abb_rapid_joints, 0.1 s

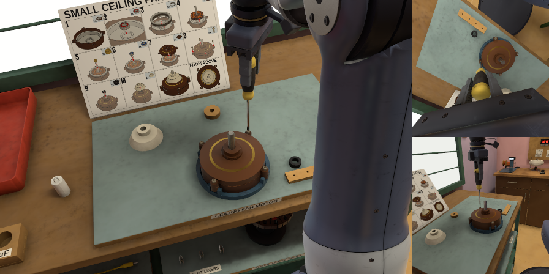R joints 21 23 77 0 79 -51, 472 -156 242, 0 0 -100, -51 86 0, 33. Torso joints 436. Base. Camera 22 190 674, 61 -31 -73, -53 -84 -8
MoveAbsJ [20.7,23.1,77.5,-0.1,79.4,-51.4], vmax, fine, tool0;
g_MoveTo 33.2;
Set_torso [435.7];
Set_base [0.0,0.0,0.0];

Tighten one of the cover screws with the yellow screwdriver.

MoveAbsJ [20.7,23.1,77.5,-0.3,79.0,-80.9], vmax, fine, tool0;
g_MoveTo 24.0;
